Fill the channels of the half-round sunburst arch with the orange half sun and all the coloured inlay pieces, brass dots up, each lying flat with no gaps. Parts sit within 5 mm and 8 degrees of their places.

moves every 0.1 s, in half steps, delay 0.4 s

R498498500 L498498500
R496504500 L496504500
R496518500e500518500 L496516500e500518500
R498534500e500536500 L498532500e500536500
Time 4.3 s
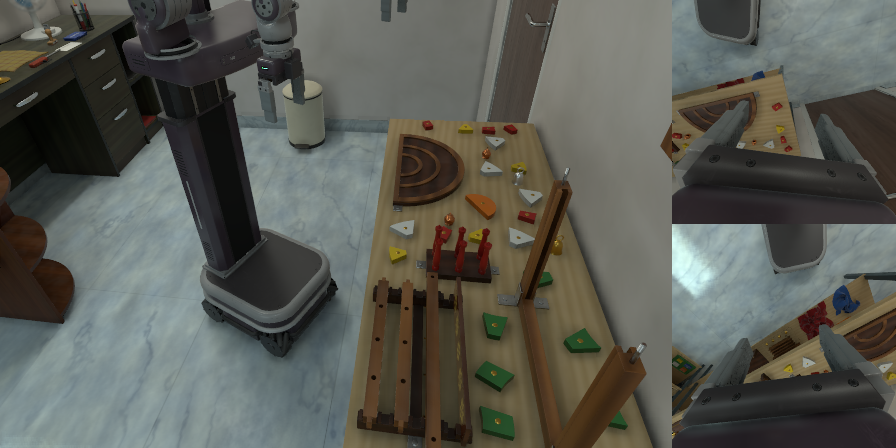C540 R468613489499600500555500583094e443491498 L543597614500600500555500584094e496491602

R498546500e502546498 L498544498e502544500
R498548498e506546498 L498548498e504544500
R498544498e504544498 L498544500e502544500
R498536500e496538502 L496534500e496540500
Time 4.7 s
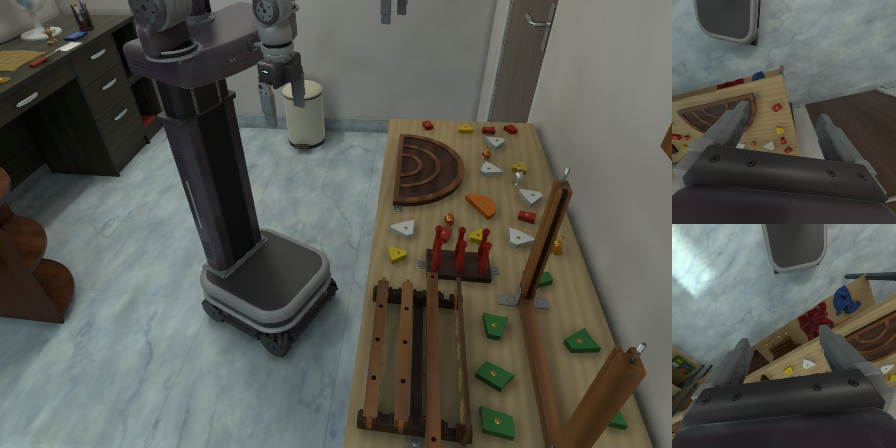C540 R468617489499600500555500583094e444495498 L543601614500600500555500584094e496495602

R496520500e488528504 L496520500e492530498
R496506500
hold
hold
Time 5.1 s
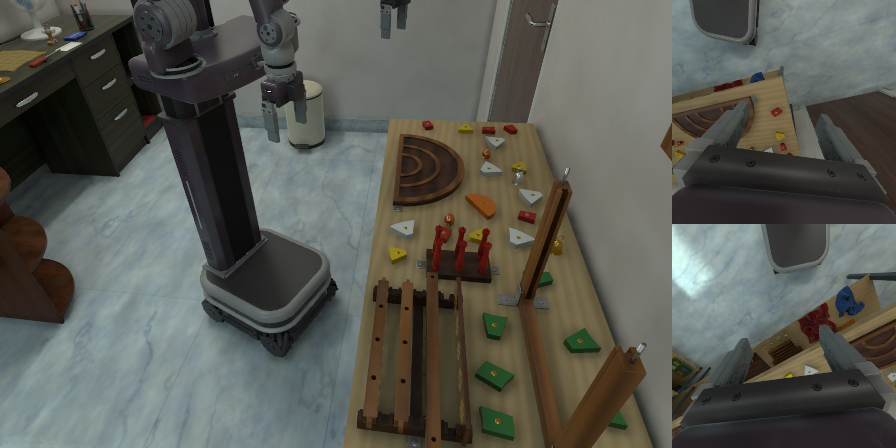C540 R468627489499600500555500583094e444505497 L543611614500600500555500584094e497505602

hold
hold
L496510482500496500500
L494526460500494500500
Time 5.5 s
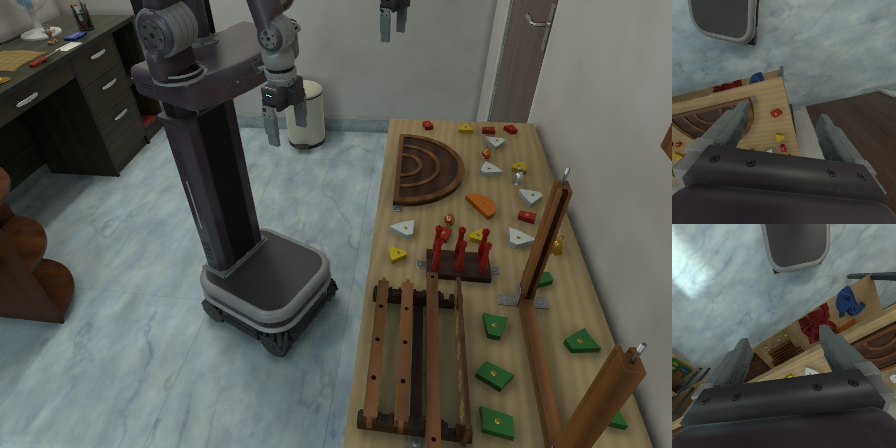C540 R468628489499600500555500583094e443506498 L543612614500600500555500584094e496506602

L494542436500490500500
L493554420500486500500
L493560412500486500500
L491562410500486498500
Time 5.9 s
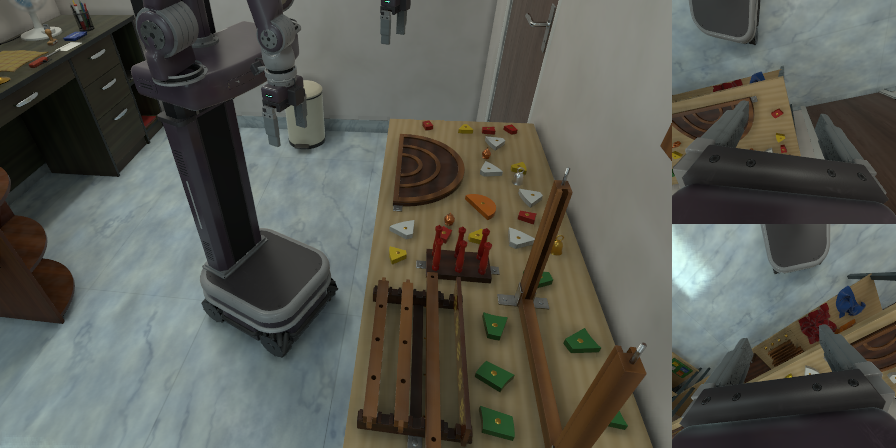C540 R468628489499600500555500583094e443506498 L543615610500600500553500585094e497507600

L491560412498484498500
L491560412498484500500
L493560412498484500500
L493560412498486498500
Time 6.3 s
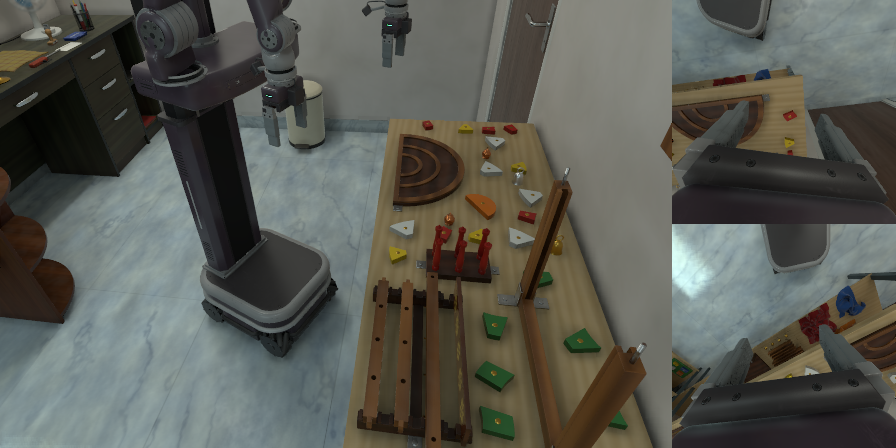C540 R468628489499600500555500583094e443506498 L542627594499600501545499589094e502511594

L491562412498486498500
L493560412498484500500
L493558416498484500500
L493554422498486498500
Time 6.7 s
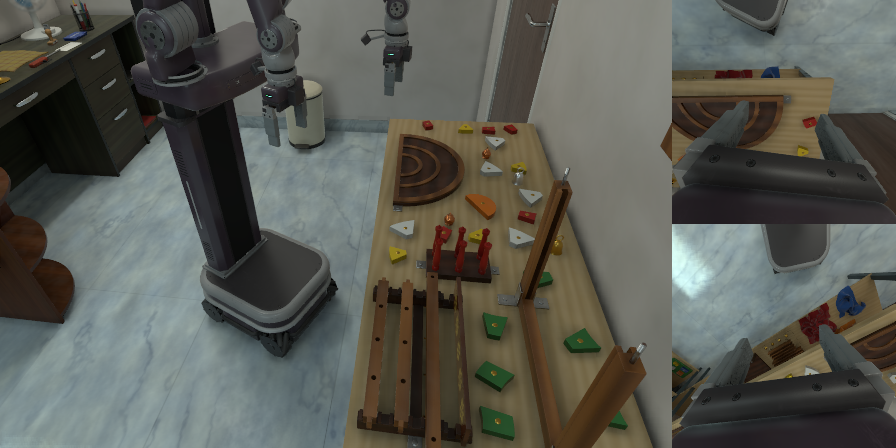C540 R468628489499600500555500583094e443506498 L540642573499600501532499595094e511523579

L494542438498490498500
L494528458498494500500
L496514480
L498502494
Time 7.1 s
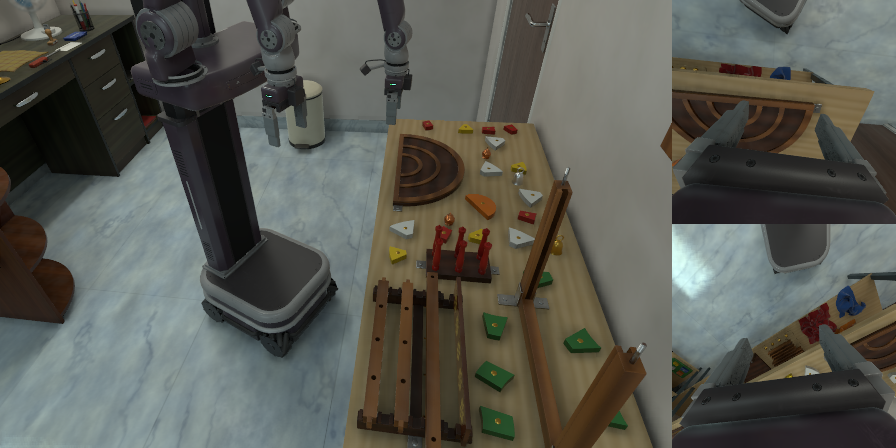C540 R468628488499600500555500583094e443506498 L539655555499600501521499598094e515534565

hold
hold
hold
hold
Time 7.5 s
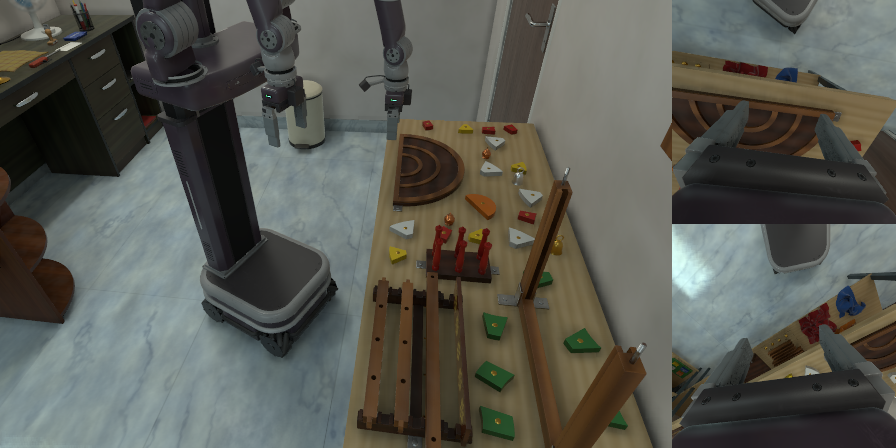C540 R468628488499600500555500583094e443506498 L539659549499600500519500598094e515538561

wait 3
B502501497
B509502487
L500498500 B518505473
L502500498 B527507460
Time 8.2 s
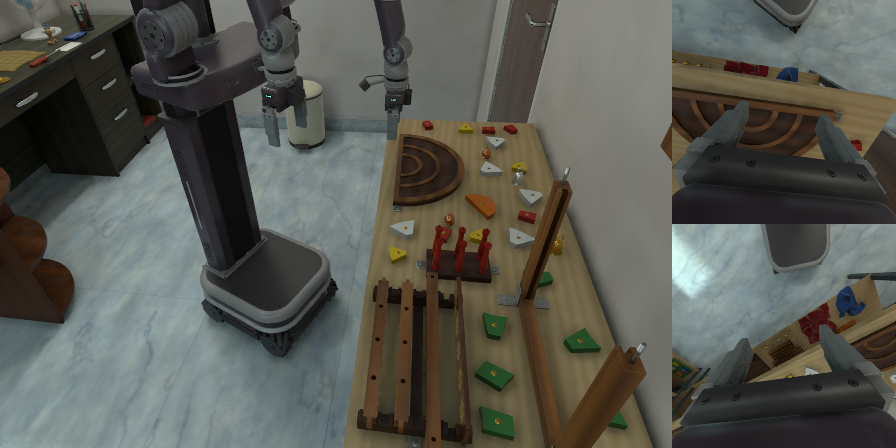C540 R468628488499600500555500583094e443506498 L539659549499600500519500598094e515538561

B535508449
B542509439
B547511432
B549511428
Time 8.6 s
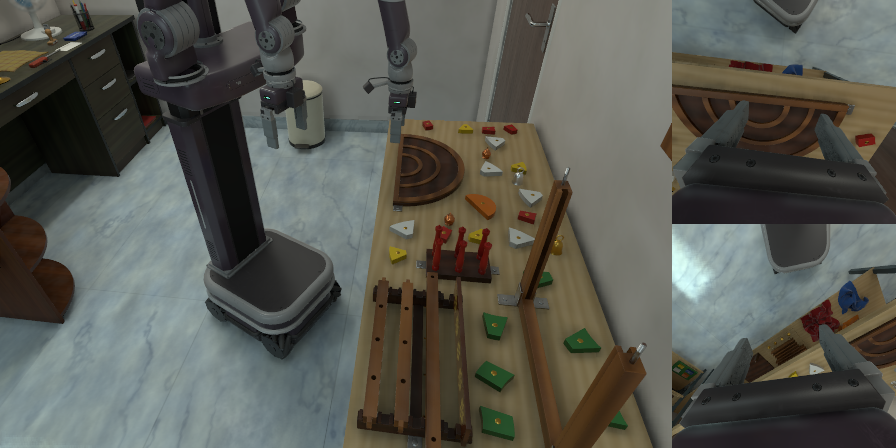C540 R468628484500600500560500580094e444506496 L543658541500600500524500597094e519538556

B550511427
B549511428
B546510432
B541509440
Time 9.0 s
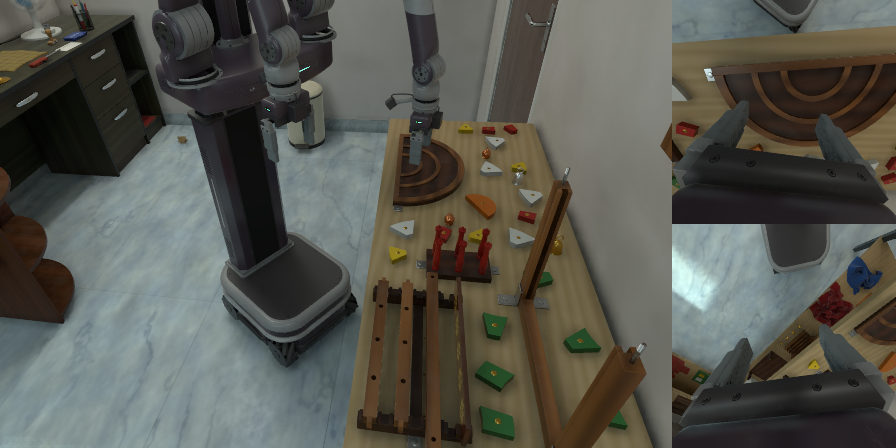C540 R472628469499600500574500567094e449506485 L555659510499600500542500591094e533538531

B534508450
B526506461
B517504474
B508502488
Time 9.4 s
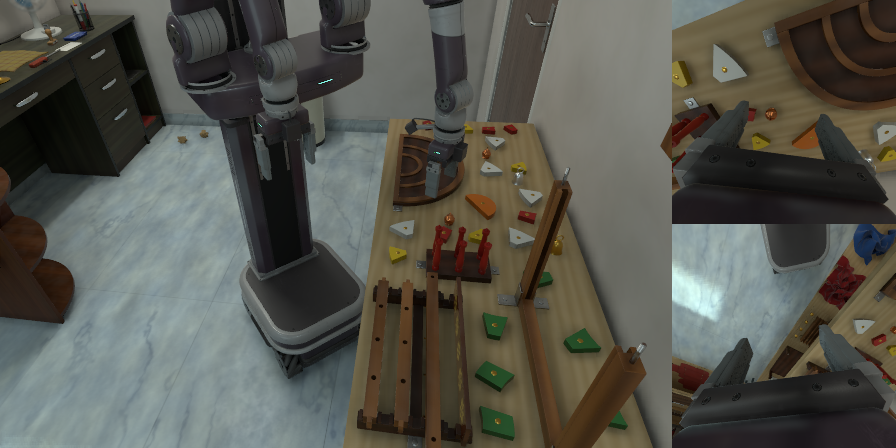C540 R471628451499600501586500550094e452506472 L561659473499600500561500580094e544538499

hold
hold
hold
hold
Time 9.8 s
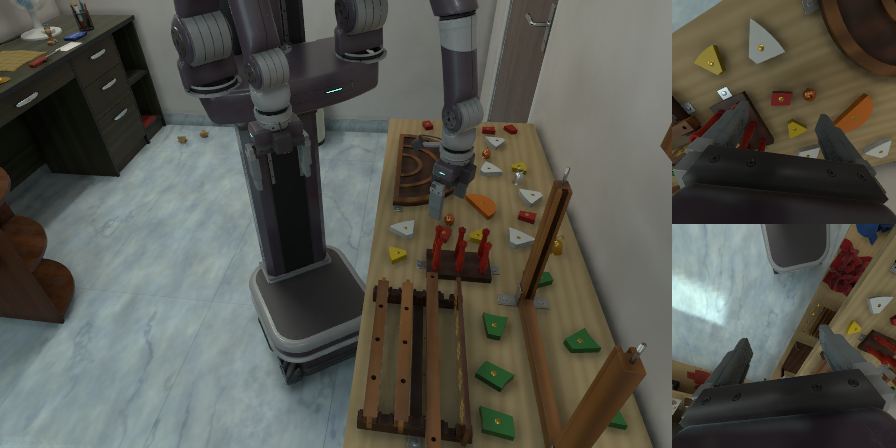C540 R469628442499600501591500541094e453506464 L561659455499600501569500573094e547538479

hold
hold
hold
hold
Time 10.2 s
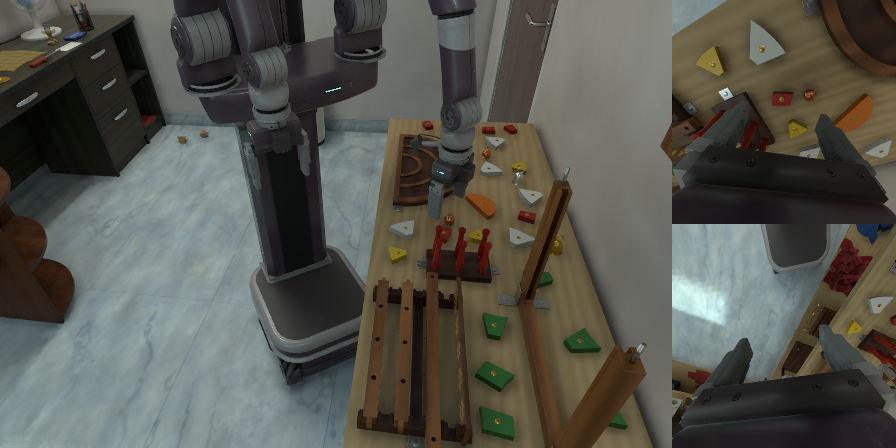C540 R469628442500600501591500541094e453506464 L561659455499600500569500573094e547538478

L498512502500500500460
L498530500500500500460
L500546498500500500474
L500556498
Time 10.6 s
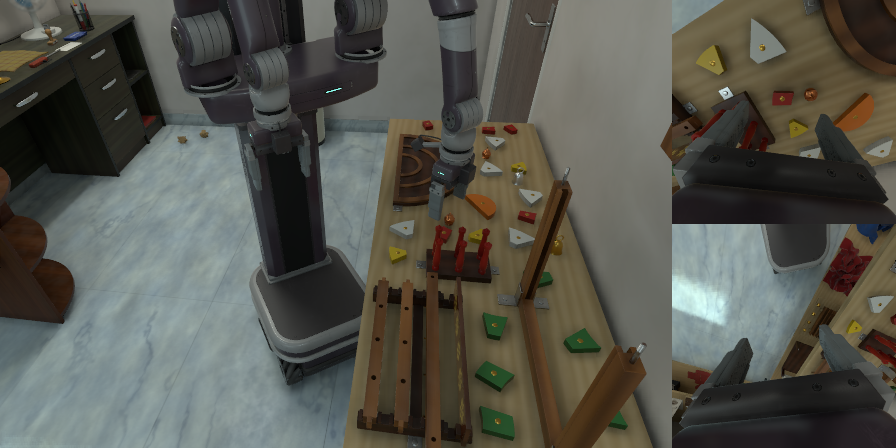C540 R469628442499600501591500541094e453506464 L561659455499600500569500573094e547538478

L498554498
L498546500
L498538502498502498500
L498530502
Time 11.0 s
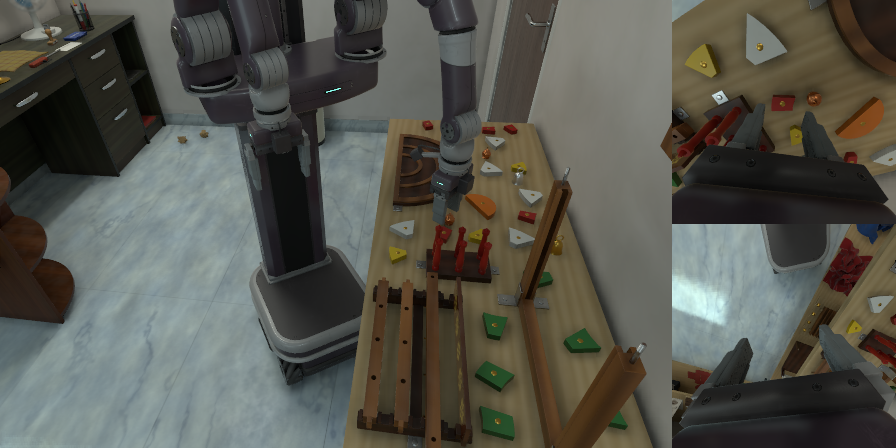C540 R469628442499600501591500541094e453506463 L561668455499600501569500573050e549547475

L498520502
L500512500
L500506502
hold
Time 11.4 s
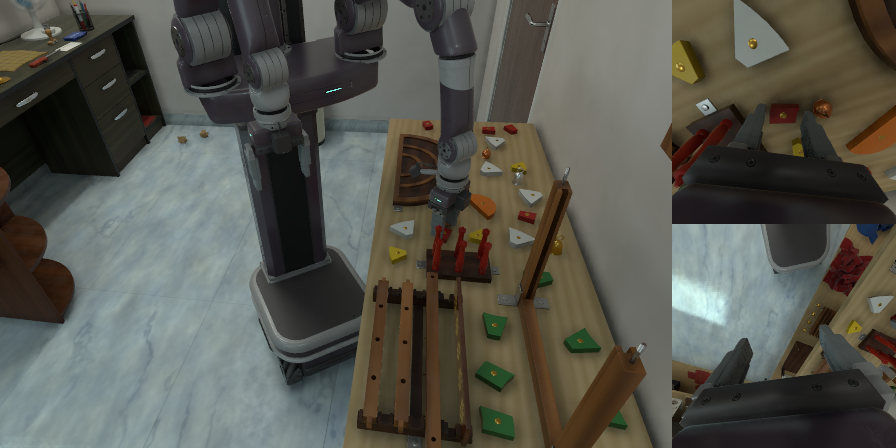C540 R469628442499600501591500541094e453506464 L561677455500600501569500572050e550554474

hold
L498498500500500500485
hold
hold
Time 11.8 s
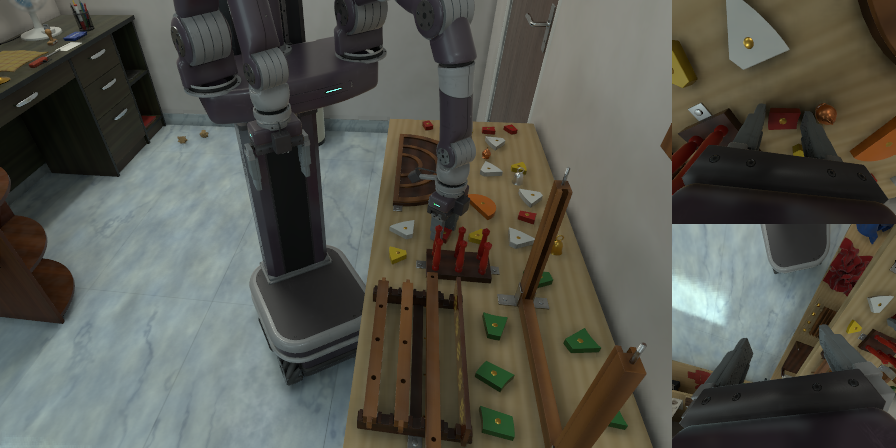C540 R469628442499600501591500541094e453506464 L561680454500600500569500572050e550557473

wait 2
Re500500502 L498498502500500500495e506498492
Re500502502 Le512494482
hold
Re500500500 Le510496484
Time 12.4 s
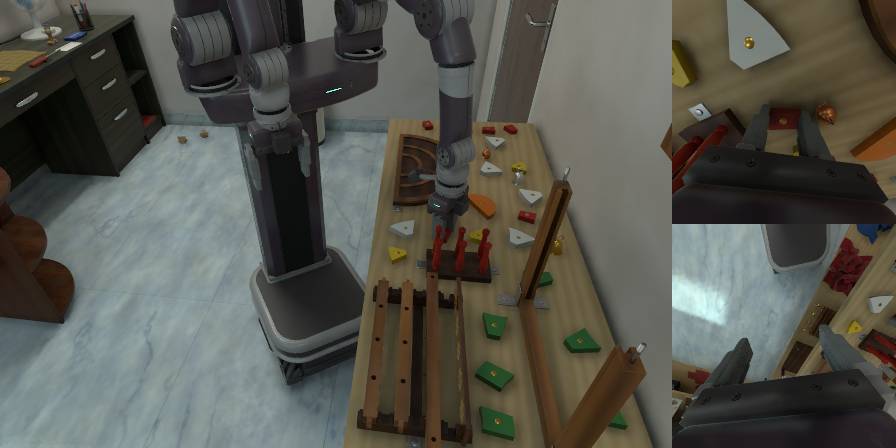C540 R469628442499600501591500541094e453506464 L561680454500600500569500572040e550557473

L500498500
hold
hold
hold
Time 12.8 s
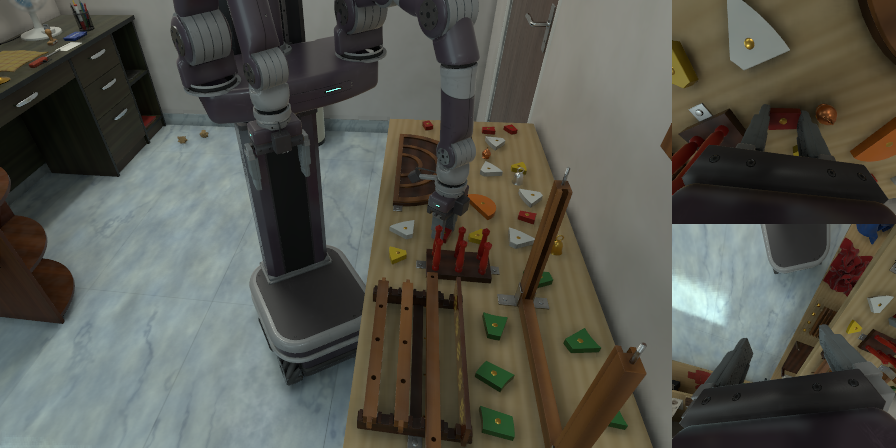C540 R469628442499600501591500541094e453506464 L561680454500600500569500572039e551556471

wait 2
L498494502
L498484502
L500470502
L500456500
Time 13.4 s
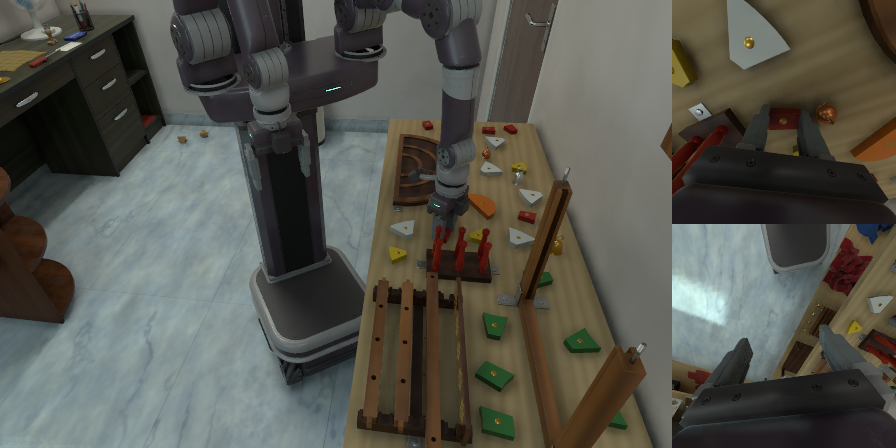C540 R469628442499600501591500541094e453506464 L561680454500600500569500572039e552556469

L498444504500492500500
L498434510500478500500
L496436524500462500500
L492446544502444502500
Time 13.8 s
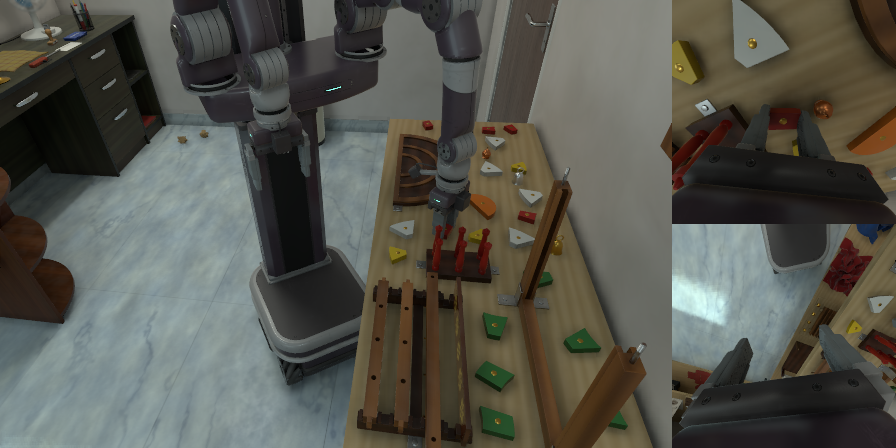C540 R469628442499600501591500541094e453506464 L561675454500600500569500572039e552553470

L490464552502440502500
L492482542500452500500
L494494534502464500500
L494498532502470500500
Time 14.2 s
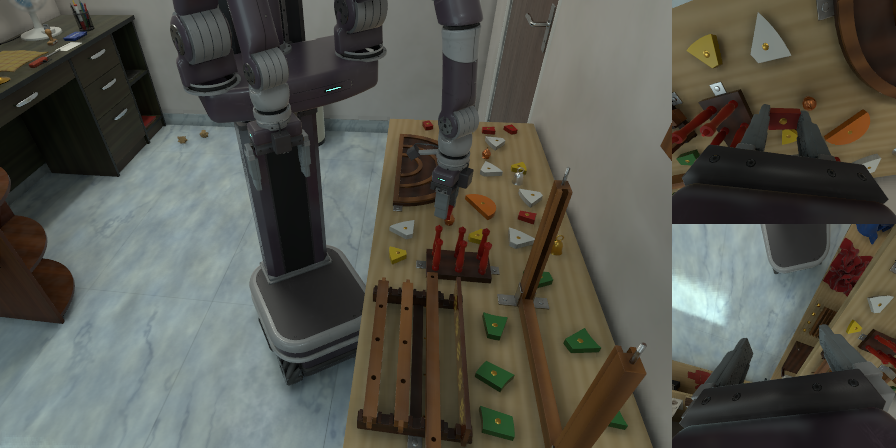C540 R469628442499600501591500541094e453506464 L560662458500600500552500585039e551540473

L494498532500472498500
L492496540500462500500
L488498558500444500500
L487498572500432500500
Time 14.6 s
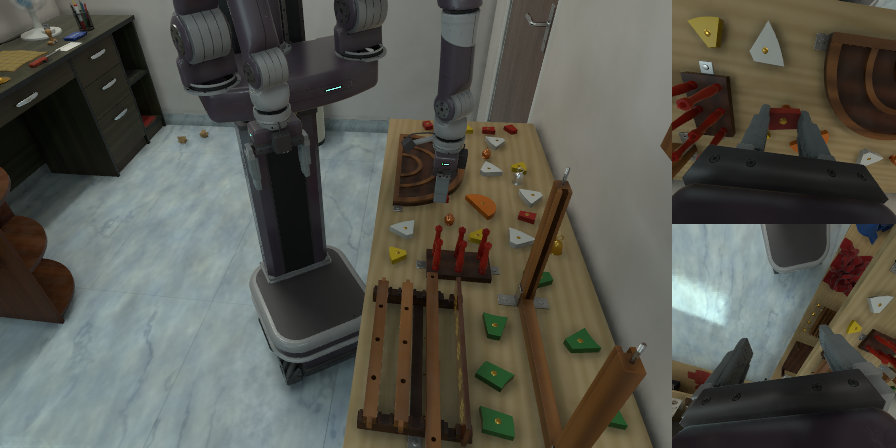C540 R469628442499600501591500541094e453506464 L559659467499600500520500598039e552534478

L485498576500428500500
L485498576500428502500
L487500576500428502500
L491500574502428500500
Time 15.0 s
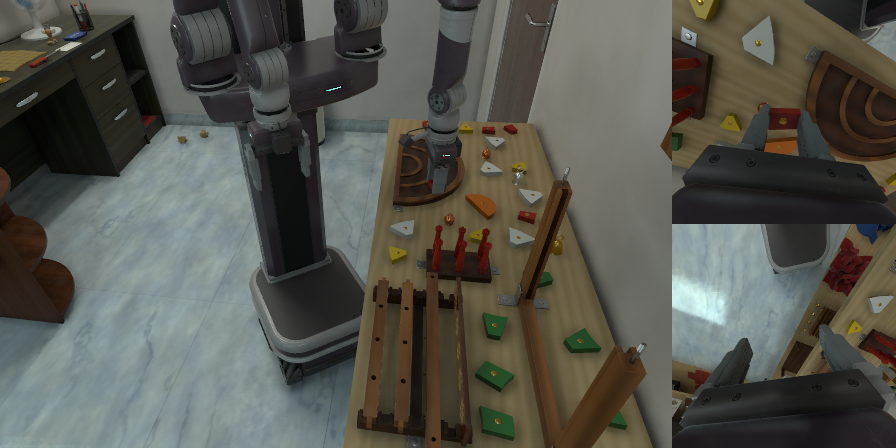C540 R469628442499600501591500541094e453506464 L557658477500600500484500599039e553533482

L491498574502426498500
L491496576502426498500
L491498576502428500500
L491498576502428500500
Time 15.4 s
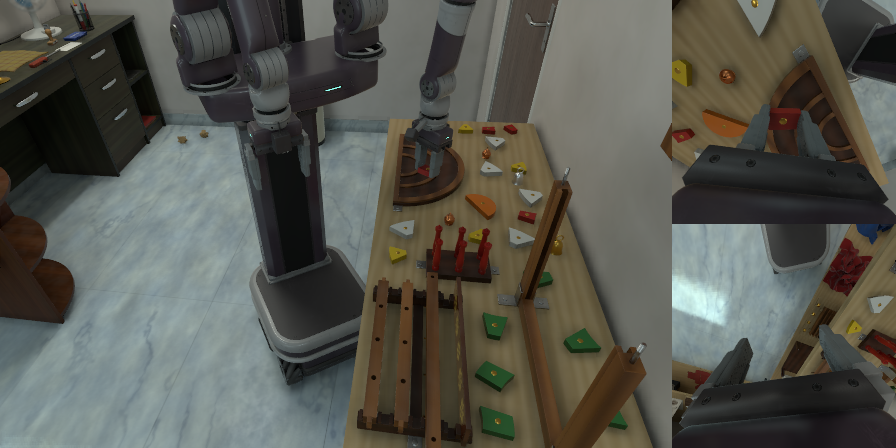C540 R469628442499600501591500541094e453506464 L555659494499600500435499576039e556532491

L491498576502428498500
L493498574502428498500
L495498574502428500500
L495500576502428500500
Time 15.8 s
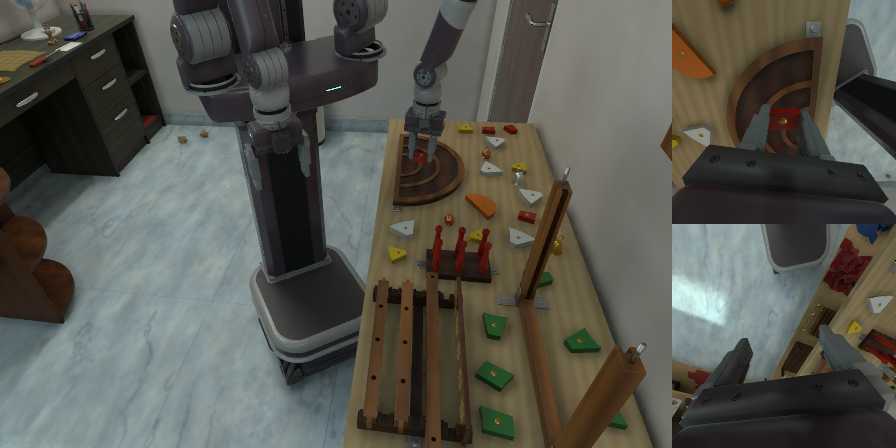C540 R469628442500600501591500541094e453506464 L553658512499600499403499524039e565534506

L497500576502428498500
L495500576502428500500
L495504576502428500500
L498516568502430500500
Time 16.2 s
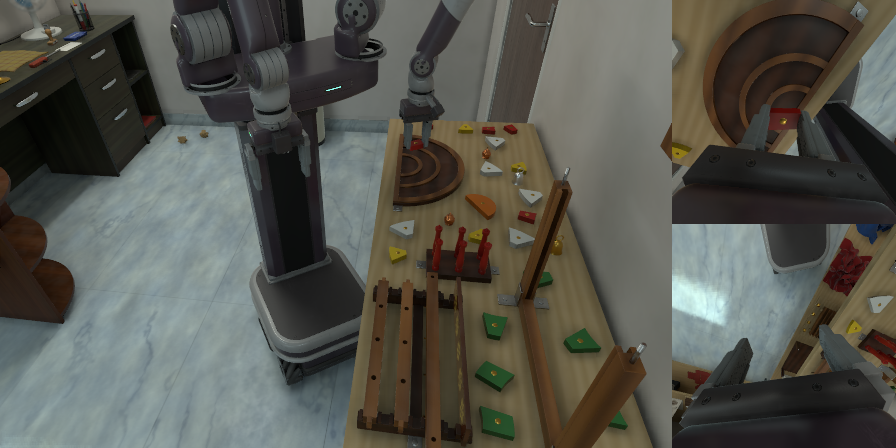C540 R469628442499600501591500541094e453506464 L552659528499600499405499469039e572535526

L498530554502434500500
L498538536502446500500
L500540518502464500500
L500534506502480500500
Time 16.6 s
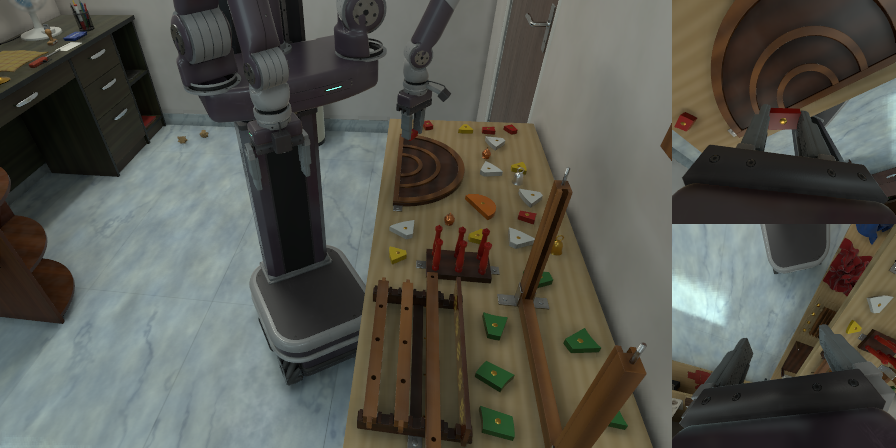C540 R469628442499600501591500541094e453506464 L551660544500600498435499424039e571537551

L500524502
L498514500
L498506500500500500500
L498500500
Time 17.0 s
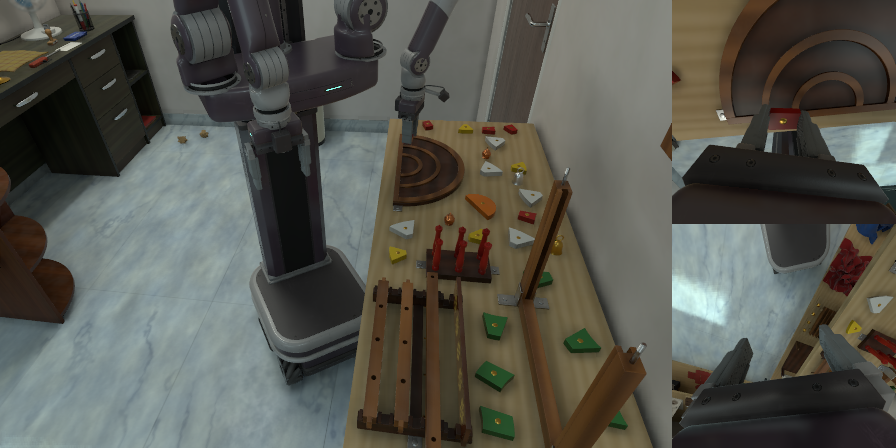C540 R469628443499600501591500541094e453506464 L551668549500600499459499409039e572544558

hold
hold
hold
hold
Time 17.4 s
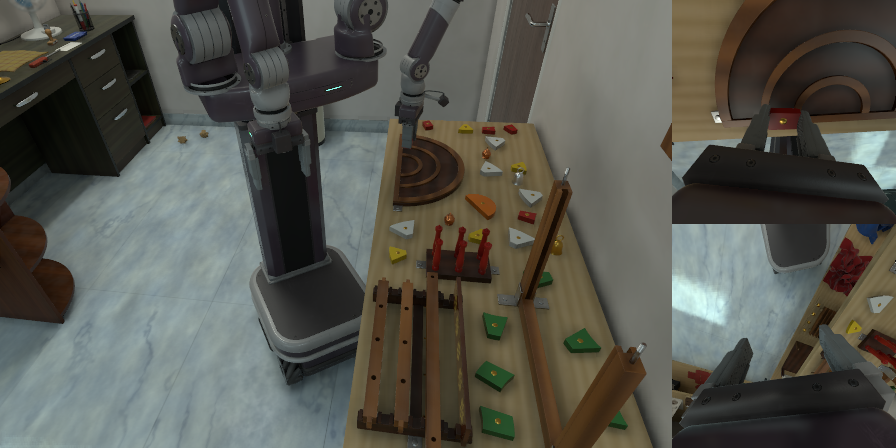C540 R469628442499600501591500541094e453506464 L552671549500600499461499408039e573549558

L498498498
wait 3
L500506504502500498500
L500512506
L500512504
L500512500
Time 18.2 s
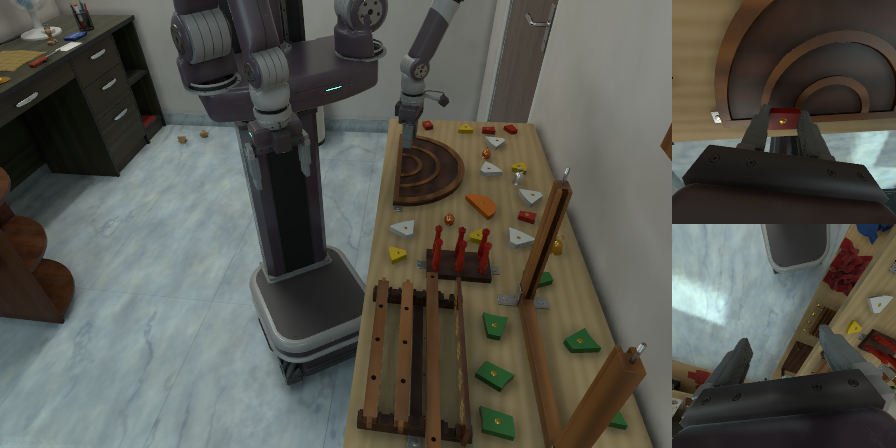C540 R469628442499600501591500541094e453506464 L552671549500600499461499408039e573549558

L498512500
L498512500500498498500
L496510500
L496508500500496500500
